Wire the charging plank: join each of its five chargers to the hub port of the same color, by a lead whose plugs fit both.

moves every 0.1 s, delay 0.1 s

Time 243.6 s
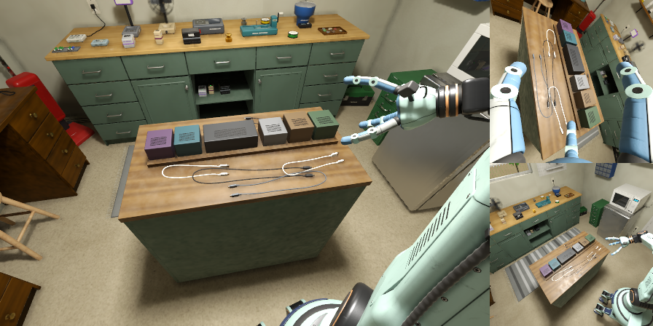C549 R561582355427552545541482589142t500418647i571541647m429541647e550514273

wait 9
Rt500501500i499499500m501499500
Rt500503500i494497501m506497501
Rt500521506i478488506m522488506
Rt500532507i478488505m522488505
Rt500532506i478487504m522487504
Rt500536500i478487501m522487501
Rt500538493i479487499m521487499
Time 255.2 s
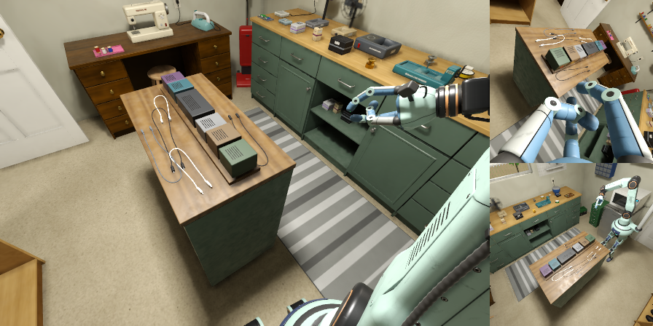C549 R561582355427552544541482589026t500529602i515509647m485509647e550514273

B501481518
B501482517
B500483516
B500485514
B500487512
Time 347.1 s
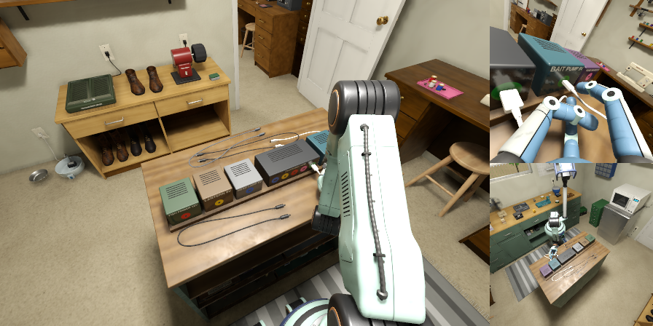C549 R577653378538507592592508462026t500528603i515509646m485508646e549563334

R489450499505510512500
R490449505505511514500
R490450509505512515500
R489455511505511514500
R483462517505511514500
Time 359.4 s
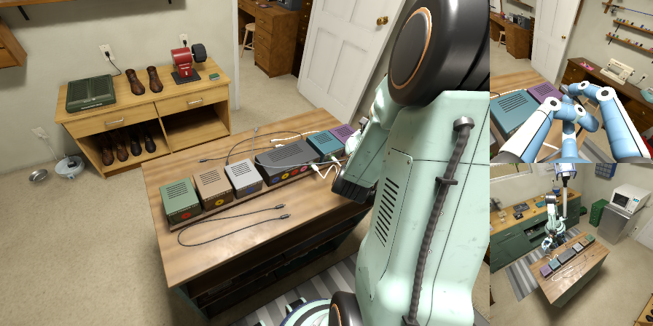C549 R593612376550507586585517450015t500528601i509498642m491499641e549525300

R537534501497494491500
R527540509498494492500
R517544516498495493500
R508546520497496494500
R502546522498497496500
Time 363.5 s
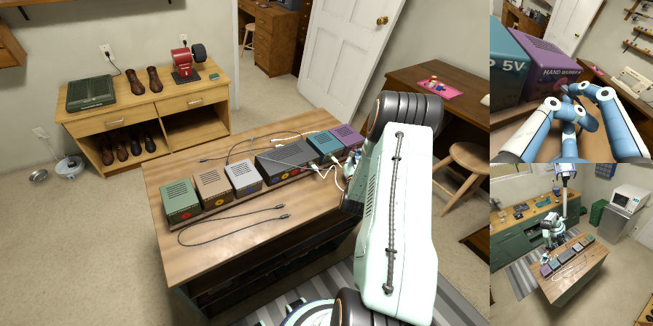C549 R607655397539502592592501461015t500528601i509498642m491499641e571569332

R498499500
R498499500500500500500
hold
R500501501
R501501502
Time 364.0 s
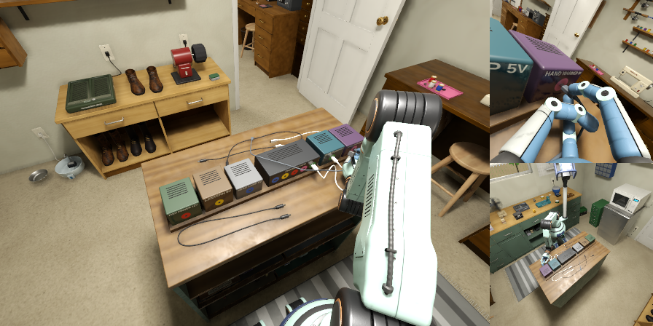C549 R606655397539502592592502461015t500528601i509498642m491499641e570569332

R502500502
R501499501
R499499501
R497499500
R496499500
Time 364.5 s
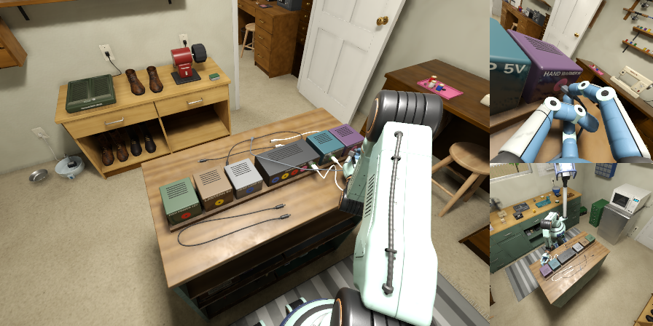C549 R607655397539502592592502461015t500528601i509498642m491500641e570569332

R497500500
R498501501
R501501503
R503501504
R502501504
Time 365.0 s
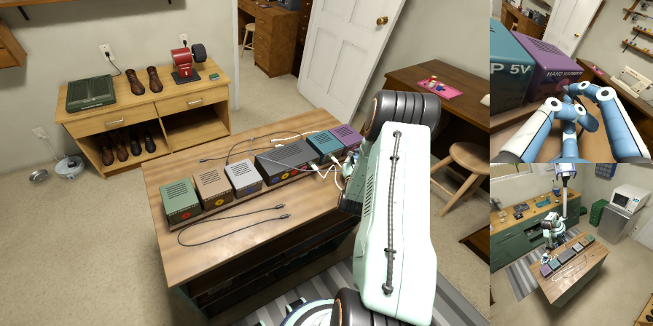C549 R606655397539502592592502461015t500528601i509498642m491500641e569569333

R499501503
R496501502
R494500501
R497500502
R500500504
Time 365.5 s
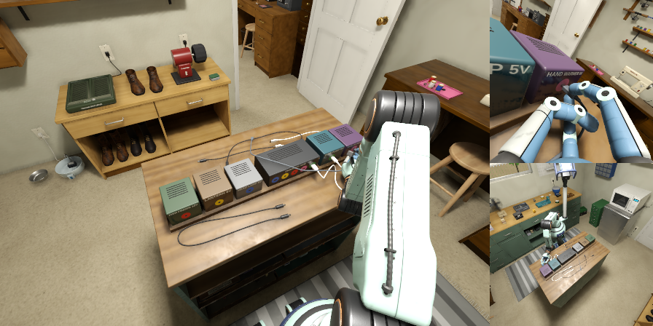C549 R605655398539502592592502461015t500528601i509499642m491501641e569569333

hold
hold
hold
R497501503
R496501503
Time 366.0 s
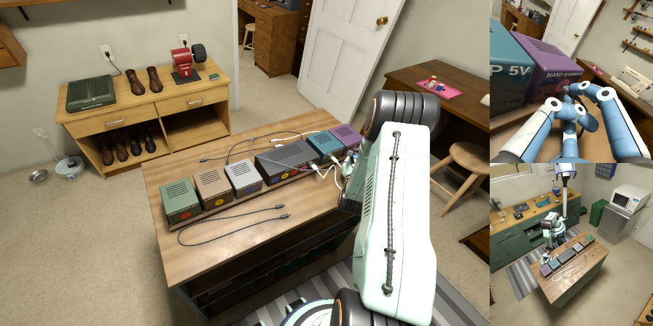C549 R606655398539502592592502460015t500528601i509499642m491501641e569569333

R499501505
R502501506
R502502506
hold
R497502503
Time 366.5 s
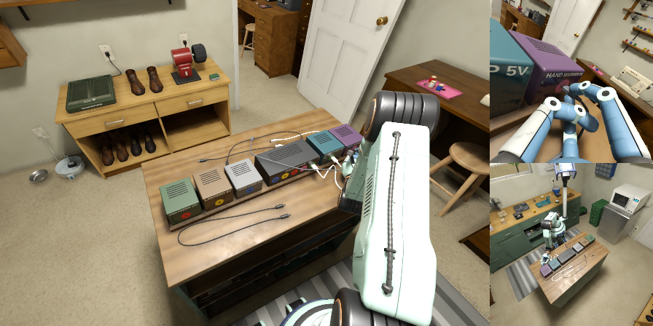C549 R606655399539502592592502460015t500528601i510500642m492501641e569569333

R494501502
R495501503
R498501504
R501501506
R503500507
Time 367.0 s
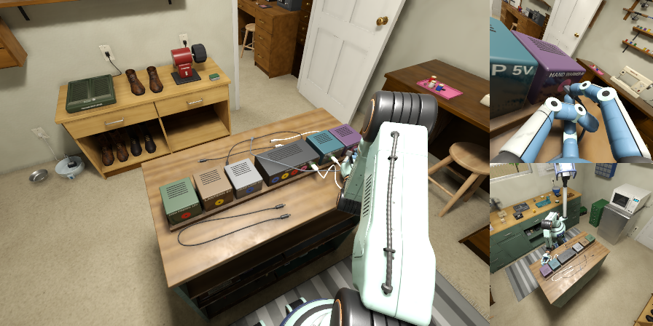C549 R605655398540502592592502460015t500528601i510500642m492501641e569570333

R500500506
R497501504
R498501503
R499501502
hold
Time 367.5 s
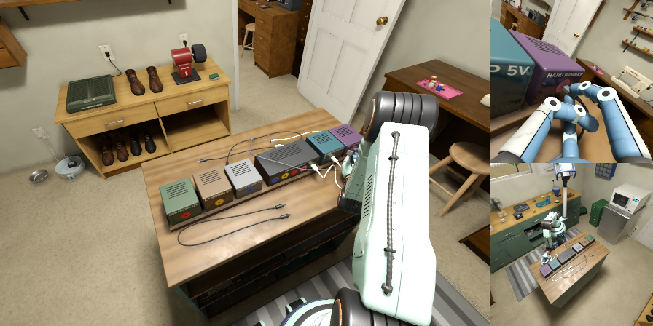C549 R606655399539502592592502460015t500528601i509500642m491501641e569570333

hold
R500501504
R501501504
R498501504
R495501503
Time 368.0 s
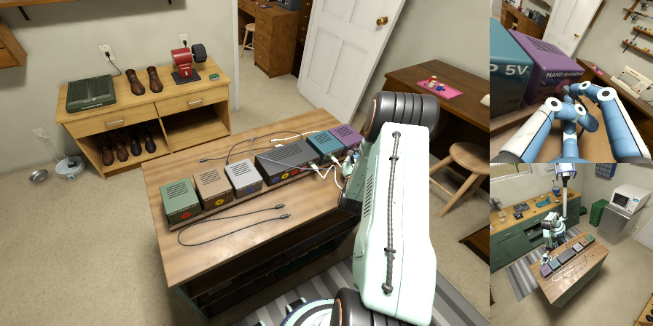C549 R606655399539502592592502461015t500528601i509500642m491501641e570570333

hold
R497502504
R501502506
R503501507
R502500506
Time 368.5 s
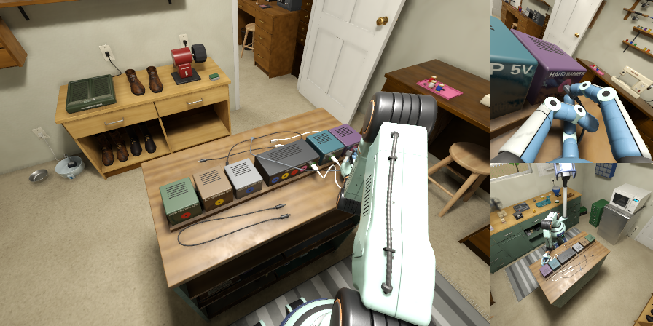C549 R606656399539502592592502461015t500528601i509500642m491501641e569570334

R500500505
R497500504
R495500503
R495500503
R497500504
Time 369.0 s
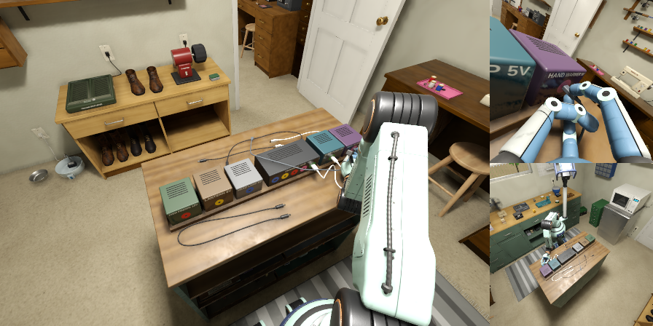C549 R606656399539502592592502461015t500528601i509500642m491500641e569570333

R500501506
R502501507
R502501507
R501501507
R499501506
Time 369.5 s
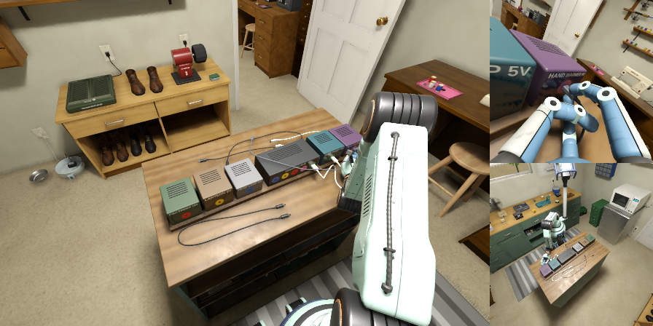C549 R606656400539502592592502461015t500528601i509499641m491500641e569570334

R498500505
R499500504
R500500503
hold
hold
R501500500
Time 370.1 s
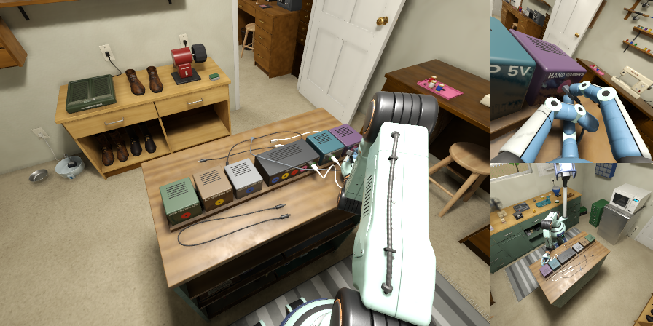C549 R606656399539502592592502461015t500528601i509499642m491500641e569570333

R502500497
hold
hold
R501501498
hold
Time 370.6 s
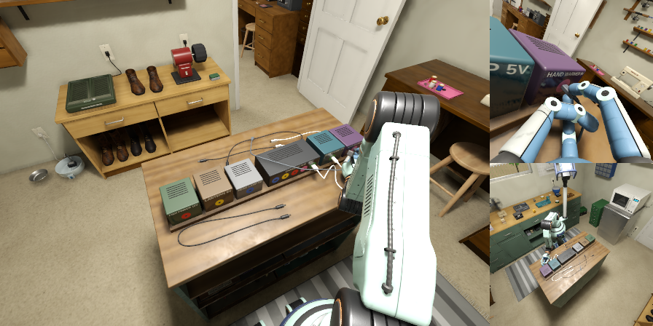C549 R606656398539502592592502461015t500528601i509498642m491499641e570570333

Ri502503500m498503500
Ri508506499m491505499
R501500499i508506499
Ri508506499m491505499
Rt500500501i506504501m489506501
Rt500500502i503501502m486507503
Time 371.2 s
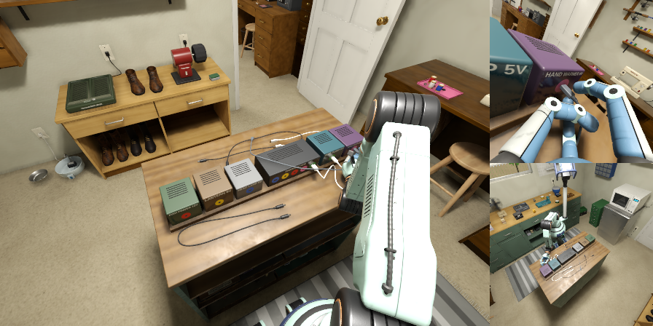C549 R607655398539502592592502461023t500528601i517503641m486502639e570569333

Ri500499502m483508506
Rm482508507
Rm484505506
Rt500500499m488503504
Rt500500498m494499501
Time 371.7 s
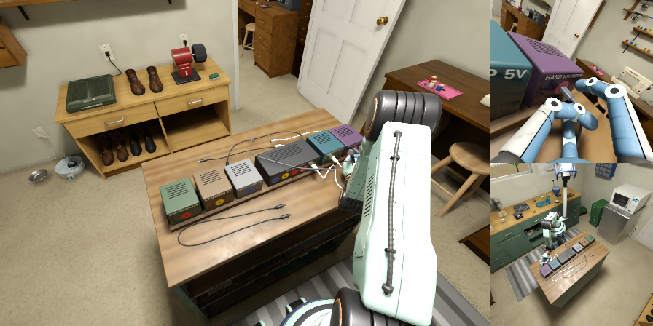C549 R607655399539502592592502461032t500528603i519504643m476507645e570569333

Rm500495497
hold
R499504495t500500501
R491502478495502502500m497498500
R482497462490504504500m496498500
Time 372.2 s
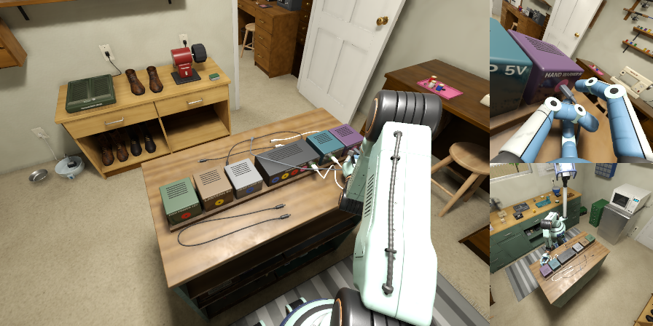C549 R606655397540503592592502460028t500528601i519504643m481503642e570569332

R478484461490505504500t500500501
R478471467493506504500i498502502
R482459482498507503500i497503503
R486453497501507502500i497504503
R487451505504507503500
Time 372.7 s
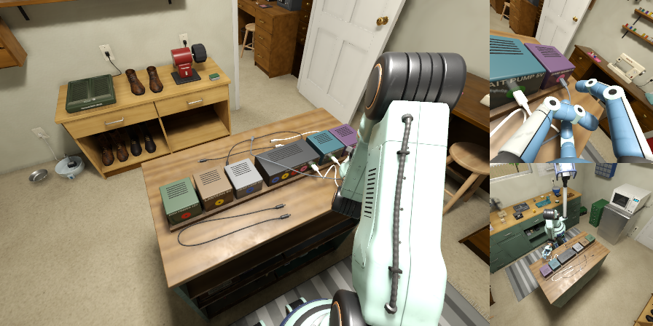C549 R596641381548517586587503451030t500528603i517506645m477501642e558548323

R486449507506507504500
R481452510506507506500
R475460513506506508500
R465473518505504511500
R457485522503502514500
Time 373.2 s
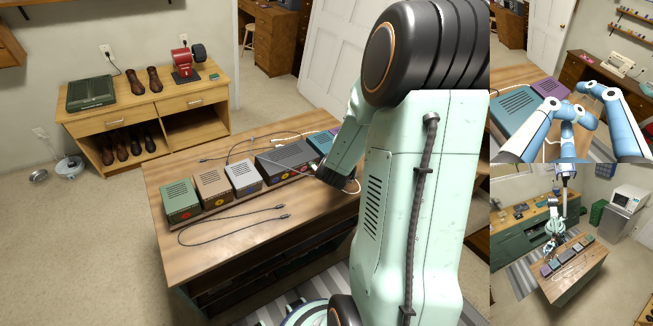C549 R585617386556515581579518442030t500528603i516508646m477501642e543529305

R454494524501501516500
R455498523501501517500
R457499522501502518500
R459499521500502518500
R460499520500501518500
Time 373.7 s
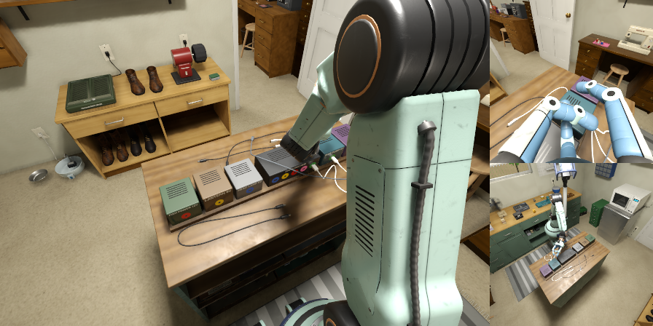C549 R560615398552530580567543440030t500528603i516508646m477501642e533525299

R462499519500500518500
R464499518500500518500
R464499518500501518500
R464500518500501518500
R464500519500500519500
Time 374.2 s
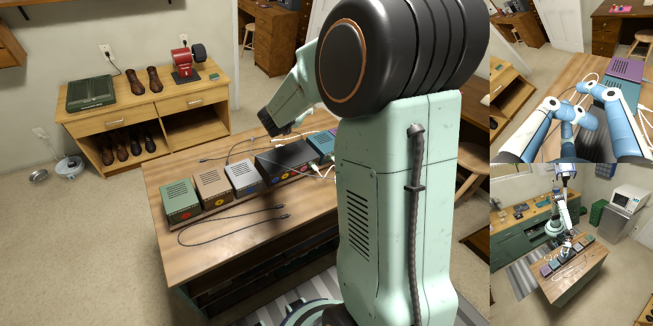C549 R539614408540546579548563439030t500528603i516508646m477501642e529526298

R465501519500499518500
R465504518500499518500
R466515517498500518500
R469526516496501517500
R476537513494501516500
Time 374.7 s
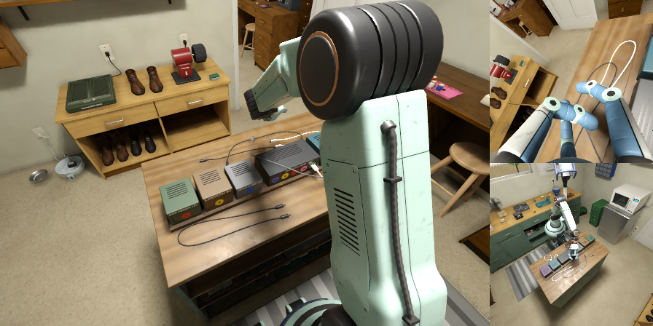C549 R519619418522559578523574437030t500528603i516508646m477501642e525529303

R483545510493502516500
R488547507493503515500
R489550506493503513500
R491550505493503510500
R494547503493502509500
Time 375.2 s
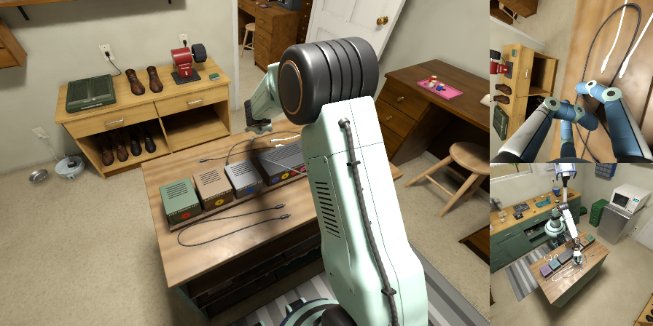C549 R510645423508573568500568427030t500528603i516508646m477501642e522541316

R497528501
R500509500
R500500499500500500500
hold
hold
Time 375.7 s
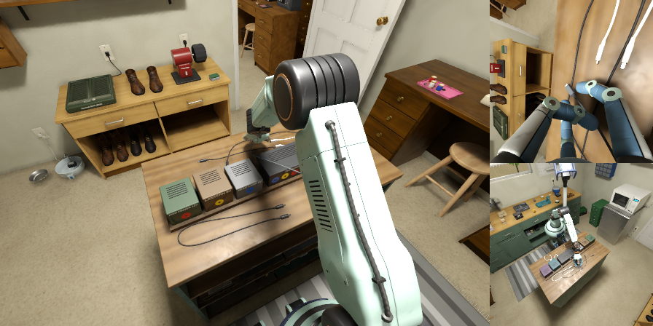C549 R509655423504576565495565424030t500528603i516508646m477501642e522549322

Ri503502501m502508505
Rm504509505
Ri502502500m505507503
Rm504503500
hold
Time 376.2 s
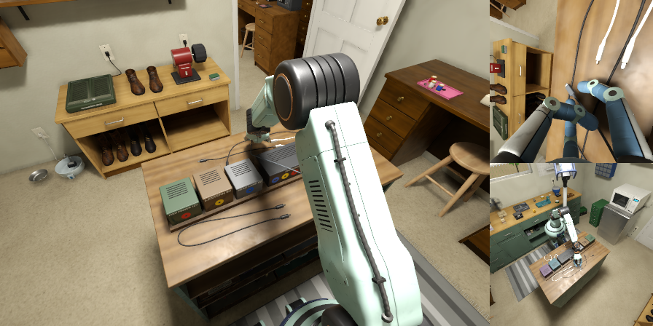C549 R509655423504576565495565424031t500528603i518510647m480510647e522549322

hold
hold
hold
hold
R509490502502500504500
R519481505503500509500
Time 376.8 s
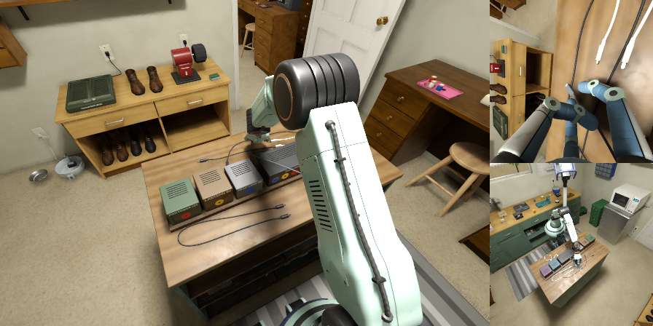C549 R509655423503576565495565424031t500528603i518510646m482511646e522549322

R523484506501500512500
R522493506499499513500
R520497507497499512500
R519499506494499511500
R519500505491499509500
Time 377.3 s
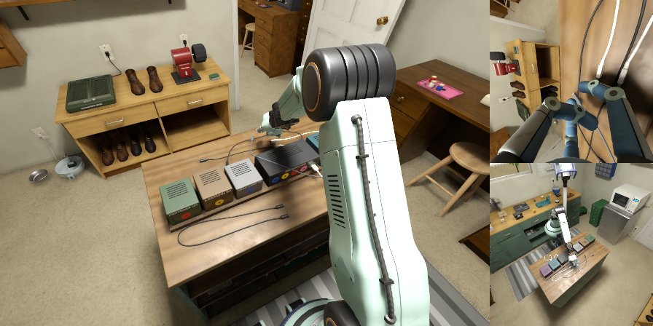C549 R520649427486575564482562424030t500528603i518510646m482511646e532545321

R521500505490500507500
R525500507490501505500
R530500508490503502500
R524501506493503500500
hold
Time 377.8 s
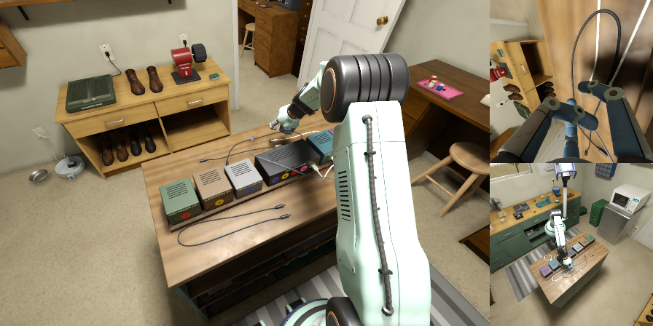C549 R533649430480584550475545414031t500528603i518510646m482511646e541550326

R501500500
hold
hold
B500502500
B500508500
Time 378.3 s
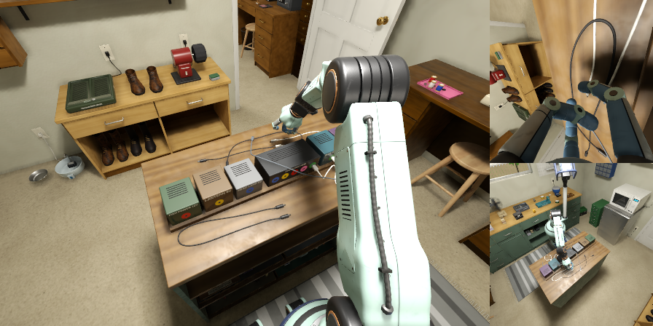C549 R535649430481585549475544414031t500528603i518510646m482511646e542550326

B500515500
B501521500
B501527499
B501530499
B500533500
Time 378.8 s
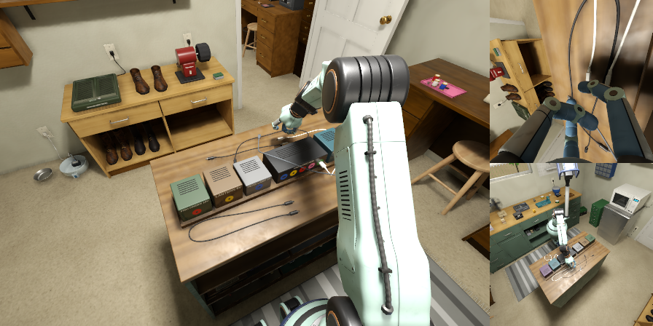C549 R535650430481585549475544414031t500528603i518510646m482511646e543550327

B500533500
B501533500
B501530499
B500526499
B500521500
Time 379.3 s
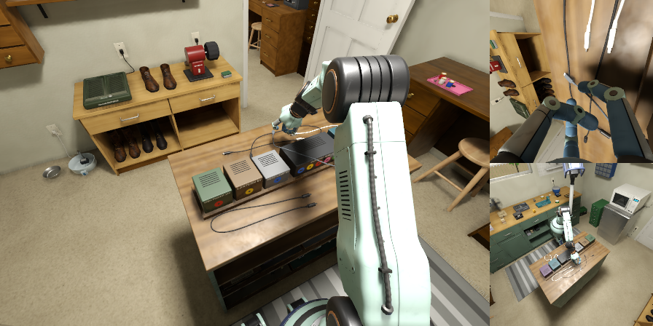C549 R535649430481585549475544414031t500528603i518510646m482511646e544550327

B500515500
B500508500
R500500501
hold
hold
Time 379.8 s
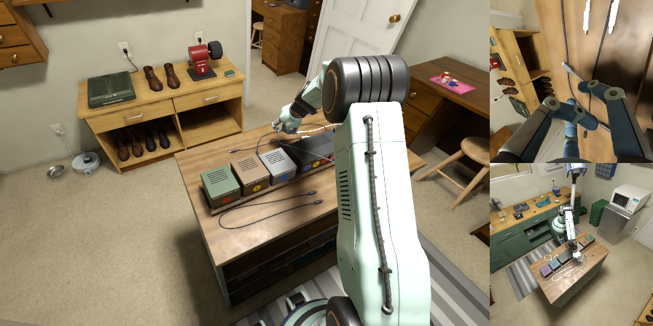C549 R535649430481585549475544414031t500528603i518510646m482511646e542550326

hold
hold
R500507510
R499515520
R498518524
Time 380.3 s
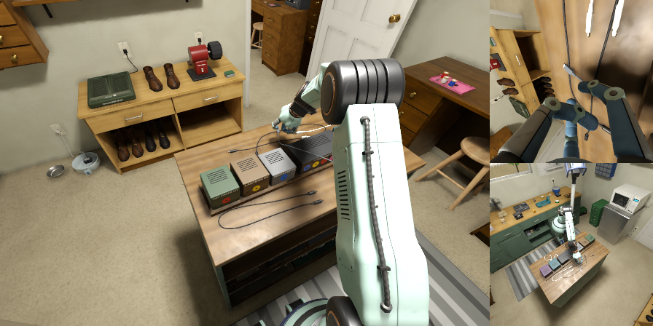C549 R534651433481585549475544414031t500528603i518510646m482511646e542552328

R499515522
R500509513
R500503504
hold
R500500500
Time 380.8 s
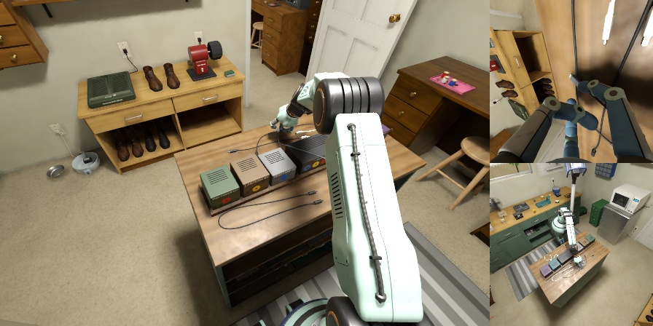C549 R534657440481585549475544414030t500528603i518510646m482511646e542563334

hold
R500503501500499498500
R501504502501498497500
R501505502501498496500
R501505502501498496500
R501505502501498496500
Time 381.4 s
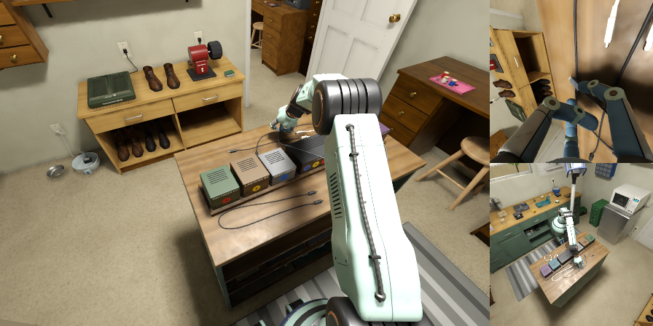C549 R534658441483585550478546414031t500528603i518510646m482511646e542564334

R501505502501498496500
R500505502
R499505502500499498500
R498505501
R498506501
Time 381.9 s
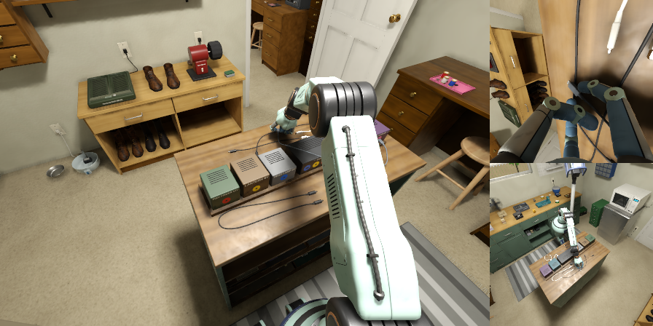C549 R535661442486585550484548414031t500528603i518510646m482511646e541566335

R499505501
R499503501
R499502500
R499503500
R499504501i501501501
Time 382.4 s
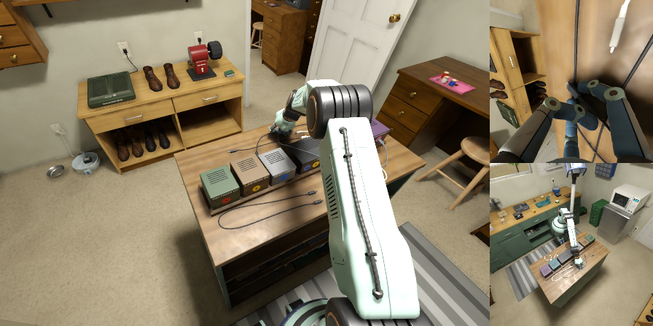C549 R534663443487586550484548414030t500528603i518510646m482511646e540568336

R500499500i502503502
Ri502504502
R501500500i503506502
hold
Ri504506502
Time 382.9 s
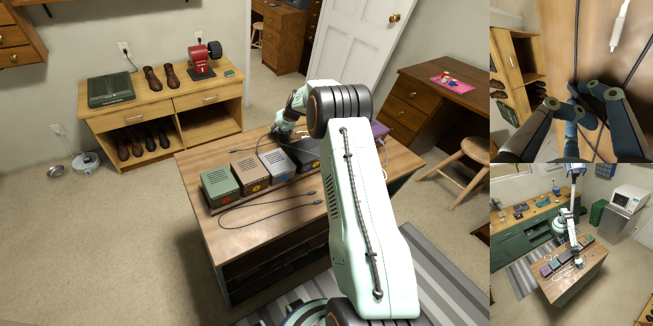C549 R534663443487586550484548414030t500528603i517510647m482511646e540568336

Ri505505502
R500502500i506505502
R500503500i507505502
R500504501i508504502
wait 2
Ri505502503m504498501
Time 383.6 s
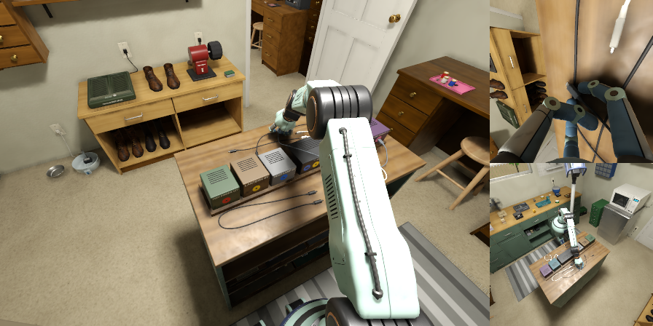C549 R534663443487586550484548414030t500528603i517511646m482511646e540568336

Ri496497501
Rm504498501
Rm505497500
Ri499499500m505497499
R500501500i499499500
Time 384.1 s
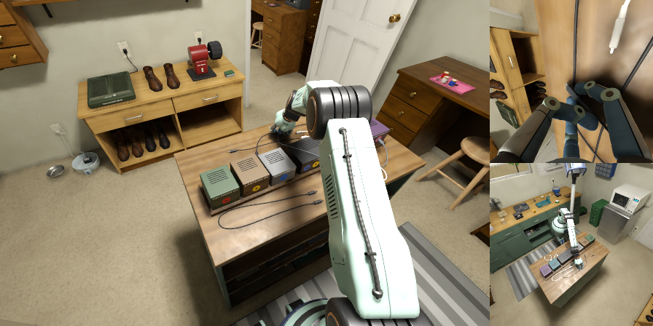C549 R534664443487586550484548414024t500528603i513507646m486508648e540568336

Ri498499500m506497498
Ri498499500m508496497
Ri497498501
Ri497498500m509497496
Rm509499496
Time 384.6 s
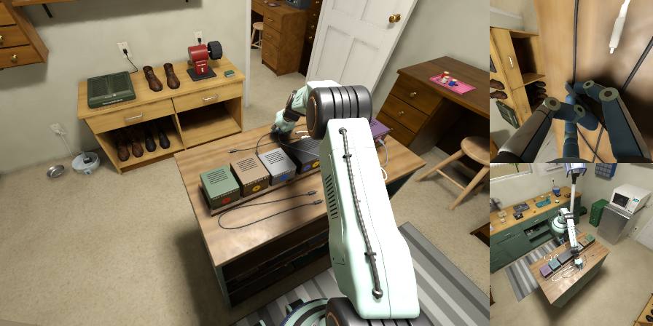C549 R534664443487586550484548414020t500528603i514505647m489505647e540568336

Rt500500498m509501496
Rm508502496
Rm507503497
hold
hold
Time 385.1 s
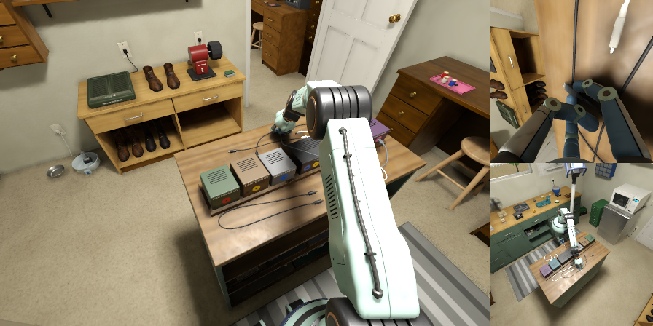C549 R534664443487586550484548414020t500528601i515503647m491507646e540568336

hold
hold
R500499500t500500499m498495501
R500497500t500499498m497493501
R500497501i496500499m496492501
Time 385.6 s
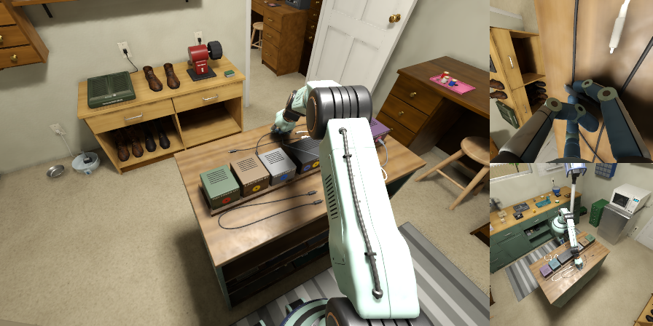C549 R534664443487586550484548414021t500528601i515503647m490508647e540568336

Ri497498500m500494500
Rt500500501i497498500m504499498
Rm508505497
hold
Rt500501502i498502499m504503500
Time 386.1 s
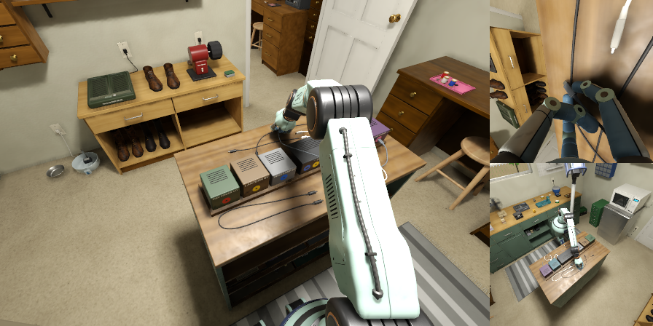C549 R534663443487586550484548414019t500527600i513502648m488502647e540568336

Rt500501502i485497493m515493491
hold
Rt500500498m514494491
Rm513499494
Rt500499498m512501495
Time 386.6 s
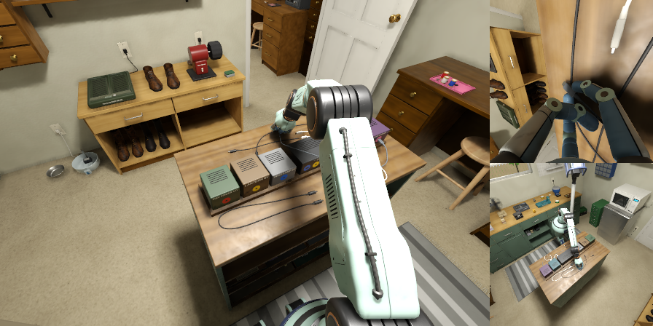C549 R534663443487586550484548414018t500528601i513502648m490500645e540568336

Rm512502496
Ri486496493
Rt500500501
hold
hold
